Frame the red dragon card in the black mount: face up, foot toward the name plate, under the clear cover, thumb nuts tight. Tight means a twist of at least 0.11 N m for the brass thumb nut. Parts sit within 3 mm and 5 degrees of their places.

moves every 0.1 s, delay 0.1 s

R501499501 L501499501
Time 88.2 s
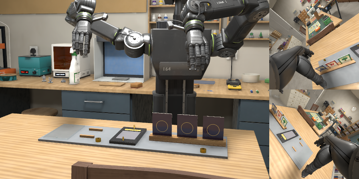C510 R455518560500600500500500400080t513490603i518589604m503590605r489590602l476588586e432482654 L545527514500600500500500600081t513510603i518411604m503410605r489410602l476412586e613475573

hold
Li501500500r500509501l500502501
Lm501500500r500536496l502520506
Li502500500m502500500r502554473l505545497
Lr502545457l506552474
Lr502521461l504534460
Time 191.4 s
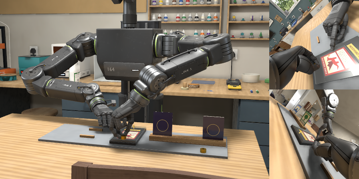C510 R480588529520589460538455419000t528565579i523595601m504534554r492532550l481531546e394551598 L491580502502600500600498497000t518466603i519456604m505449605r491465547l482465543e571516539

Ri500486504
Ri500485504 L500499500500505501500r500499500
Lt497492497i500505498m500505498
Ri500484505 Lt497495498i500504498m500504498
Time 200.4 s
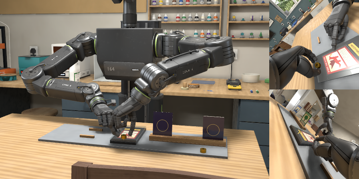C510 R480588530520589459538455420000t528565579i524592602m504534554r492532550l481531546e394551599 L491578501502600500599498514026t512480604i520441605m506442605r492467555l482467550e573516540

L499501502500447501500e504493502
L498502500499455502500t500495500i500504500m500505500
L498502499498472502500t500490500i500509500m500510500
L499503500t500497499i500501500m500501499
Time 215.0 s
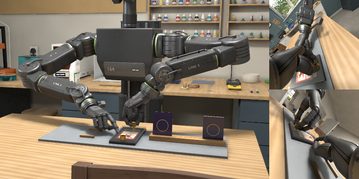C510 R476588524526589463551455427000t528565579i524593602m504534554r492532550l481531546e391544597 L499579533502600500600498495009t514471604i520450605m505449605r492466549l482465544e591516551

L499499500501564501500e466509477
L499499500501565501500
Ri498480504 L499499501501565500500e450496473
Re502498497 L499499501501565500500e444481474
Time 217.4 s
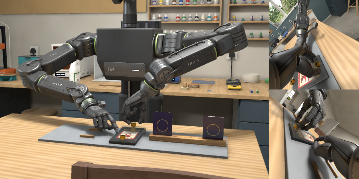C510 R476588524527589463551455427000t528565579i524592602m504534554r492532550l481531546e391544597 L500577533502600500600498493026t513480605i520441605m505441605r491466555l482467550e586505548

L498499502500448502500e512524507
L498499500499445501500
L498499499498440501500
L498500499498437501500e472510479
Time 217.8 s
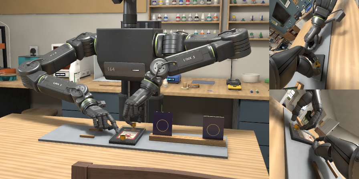C510 R477588524527589463551455427000t528565579i524592602m504534554r492532550l481531546e391544597 L500577534502600502588498548026t513480605i520441605m505441605r491466555l482467550e591510551

Ri498483503 L498501499498438501500e459502473
L497503500498443500500t500499500i500501500m500501500e444483468
L498504500498458499500t500495500i500505500m500505500e447471474
L499502499498477499500e463472485
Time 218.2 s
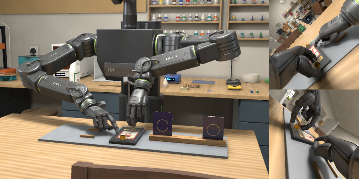C510 R476588524527589463551455427000t528565579i524592602m504534554r492532550l481531546e391545597 L499578534499600502524499597025t513479605i520442605m505442605r491466555l482467550e579511543

Ri498482504 L501502500t500495500i500505500m500505500
Lt500495500i500506500m500505500
Lt500499500i500501500m500501500
Ri498481504 L500500500500501499500t500495498i499502499m500502499
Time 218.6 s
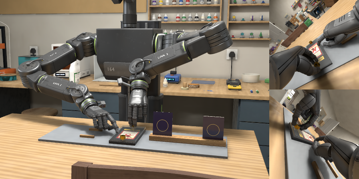C510 R476588524526589463551455427000t528565579i524592602m504534554r492532550l481531546e391544597 L499579533499600500512500599014t513474605i520448606m505448605r491466555l482467550e570505539

L500500500500517499500t501488495i499505497m500504497r500500498l500500498
L500500500500539500500t502481493i498509497m500507496l501500498
L501499501500557500500r500500498e555513528
L501499501500565500500t501483494r500500498l501500498e553514530
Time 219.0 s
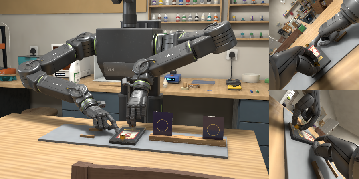C510 R476588524527589463551455427000t528565579i524592602m504534554r492532550l481531546e391544597 L499579533501600501539499592010t514472604i520449605m505450604r491466553l482467548e574504542

Ri498481505 L501499500500564500500t500485494r500500498e537509524
Ri498480505 L500500500500558501500t499486495i499510497m500507498r500500498l500500498
Ri498481505 L500500500500553502500m500508497r500500498l500500498
Ri497482504 L500499499500549502500e497489499
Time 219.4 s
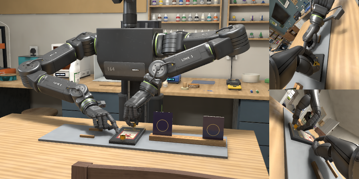C510 R476588524527589463551455427000t528565579i525592602m504534554r492532550l481531546e391544597 L499579534502600501592498540010t514470603i520448605m505448604r491466551l482467546e588507550

Ri497482504 L500499499500547501500r500500498l500499498
L500499499500548501500
L500499500501555501500m499509496r500499498
L500499500501562501500e474518481
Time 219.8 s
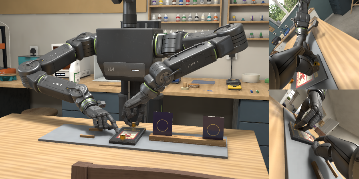C510 R476588524527589463551455427000t528565579i524592602m504534554r492532550l481531546e391544597 L499579533502600499598498481010t513470604i521448605m505448605r492466549l482466544e586506548

L499499501501567501500
L499499501501568501500e453509475
L498499502501568501500t501487495r500499499l500499499e445497476
Ri497482504 L499499502501562500500t501490497i498506498m500506498e443484480
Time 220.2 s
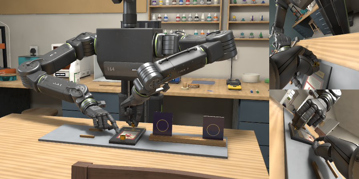C510 R476588524527589463551455427000t528565579i524592602m504534554r492532550l481531546e391544597 L499579533500600499562499422009t513470604i521449605m504449604r492465548l482466544e575511541

L499497501500542499500t500497499i500501499m500501499r500500499l501500500
Ri497483504 L500497501500520499500t500499499i500498500m500498500r500501501l500501501
Lt500500499i501498500m500497500
Lt500501499i500497500m500497500
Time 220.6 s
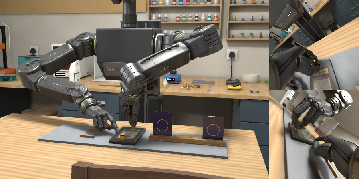C510 R476588524527589463551455427000t528565579i524592602m504534554r492532550l481531546e391544597 L499579533500600500509500400012t513473604i520449605m504448604r492465548l482466544e561507536

Lt500501500i500497500m500497500
Ri498483503 Lt500505500i500494500m500495500r500500501l501500501
Lt500506501m501496501r500500502l501500503
L500499500500494500500r500499504
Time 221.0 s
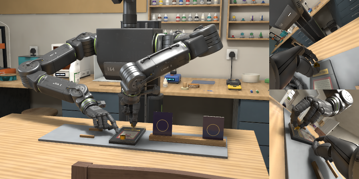C510 R476588524527589463551455427000t528565579i524592602m504534554r492532550l481531546e391544597 L499579533500600500509500400020t513476604i521444605m504444604r492466549l482467545e561507536

L500498500500474500500r500500503e519497506
L500496501500453500500i499500500r500500503l500500501
Ri497482504 L500495501500439500500l500500501
L501495501500434500500r500500502l500500501
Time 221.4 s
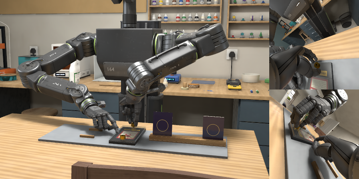C510 R476588524527589463551455427000t528565579i524592602m504534554r492532550l481531546e391544597 L499578533501600500544499410026t513480604i520442605m505442605r492466553l482467547e566506538

L500496500500432501500l500500501
L500498500500433501500l500500501e542501525
L499499501500438501500r500501501l500500501e532500521
L499499502500443501500l500500501e525503517
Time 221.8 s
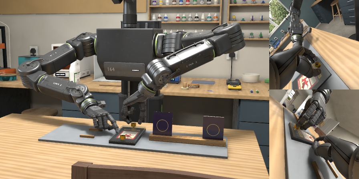C510 R477588524527589463551455427000t528565579i524592602m504534554r492532550l481531546e391544597 L500577533502600500596498471026t513480604i520442605m505442605r492466554l482467548e583505546

Ri498481505 L498498503500446502500l500500501e518513513
L498499502499446502500e515522509
Ri498482505 L498499500498444501500
L498499499498439501500
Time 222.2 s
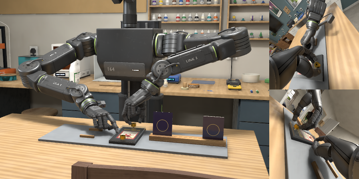C510 R476588524527589463551455427000t528565579i524592602m504534554r492532550l481531546e391544597 L500577534502600501593498537026t513480604i520442605m505442605r492466555l482467550e591509551

L498500499498436501500e474512480
Ri498483504 L498501499498437501500e461505473
L497503500498440501500t500499500m500501500e443482467
L498503500498456500500t500495500i500505500m500505500e446467473
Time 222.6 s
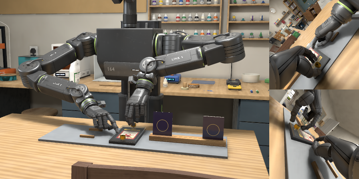C510 R476588524527589463551455427000t528565579i524592602m504534554r492532550l481531546e391544597 L499578533500600502541498591026t513480604i520442605m505442605r492466555l482467550e584514546

L500502499498476499500i500509500e461470485
L501501499t500495500i500504500m500505500
Ri497484504 Lt500496500i500504500m500505500
Lt500496500i500502500
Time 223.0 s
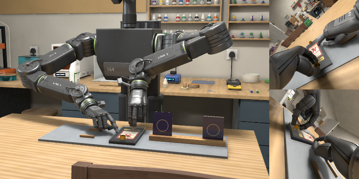C510 R476588524527589463551455427000t528565579i524592602m504534554r492532550l481531546e391544597 L499579533500600500512500599015t513475605i520448605m505447605r492466555l482467550e570505540

Ri498484503 L500500500t500496499m500501499
L500500500500516500500t501490497i499504499m500503498r500500498l501500499e513495506
Ri498483503 L500501501500539500500t501484494i499507497m500506496l501500498e537502517
L501500501500558500500t501482493i499507497m500507497r500500497e555514528
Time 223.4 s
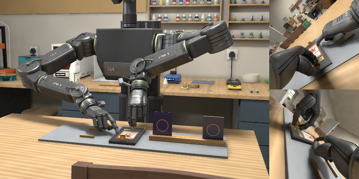C510 R476588524527589463551455427000t528565579i524592602m504534554r492532550l481531546e391544597 L499579533500600501522499597012t513474604i520450605m505449605r492466554l482467549e571504540

L502500501500566500500i499507497l500500498e554516531
Ri498482504 L502500500500564501500t500483494i498509497m499508497r500500498l500500498e538508525
Ri498483504 L500500500500558502500r500500498
L500500500500552502500t500485495m499510496r500500498l500500498e502486504
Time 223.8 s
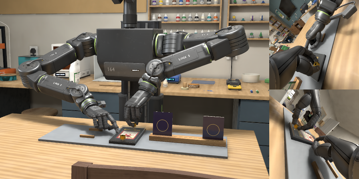C510 R476588524526589463551455427000t528565579i524592602m504534554r492532550l481531546e391544597 L499579534502600501584498554010t514471604i520449605m505449605r492467552l482467547e587508549

L500500499500549501500r500500498e496490498
Ri497482504 L500500498500547501500
L500500499500548501500r500499498l500499498
L500500500501555501500
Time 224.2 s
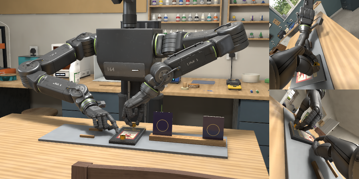C510 R476588524527589463551455427000t528565579i524592602m504534554r492532550l481531546e391544597 L499579533502600500600498497010t514471604i520449605m504449604r492467550l482467545e587505549

Ri497482505 L500500500501562501500e474517481
L499500500501566501500
L499500501501568501500t499485494i499511496r499499499l500499499e455508476
L499500501501568501500e446500476
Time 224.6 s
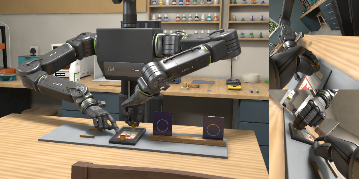C510 R476588524527589463551455427000t528565579i524592602m504534554r492532550l481531546e391544597 L499579533501600499571499429010t514471604i519449605m504449605r492466548l482466543e579510543

L499499501501563500500t499489496i499507498m500506498r500499499e443484480
L499498501501542499500t501496499i499501500m500502500r501500500l500501500
L500497501500521499500t501500500i499498500m500499500r501501501
Lt501500500i499497500m500498500l500501501
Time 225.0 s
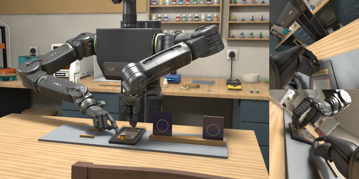C510 R476588524527589463551455427000t528565579i524592602m504534554r492532550l481531546e391544597 L499579533500600500512500401011t514473604i520450605m504449605r492465547l482465543e562508537

Lt500501500i500497500m500497500
Lt500501500i500497500m500497500
Ri498483504 Lt500505500i500495500m500495500r500500501l501500501
L499500500t499505500i500495500r499500503l501502502
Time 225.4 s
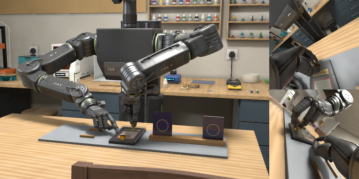C510 R476588524527589463551455427000t528565579i524592602m504534554r492532550l481531546e391544597 L499578533500600500509500400017t514475604i519446605m504446605r492466548l481466544e561507536

Lm501496500r499501503l501501504
L500500500500495500500r500501503
L500498500500474500500r500500504l500500503e517498505
L500497501500453500500
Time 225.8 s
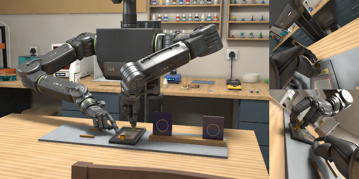C510 R476588524527589463551455427000t528565579i524592602m504534554r492532550l481531546e391544597 L499579533500600500513500401025t513479604i519442605m505442605r492467552l482467547e561507536

Ri497483503 L501495501500438500500r500499503
L501495501500433501500l500500502
L501496500500432501500
L500498500500433501500e542501525
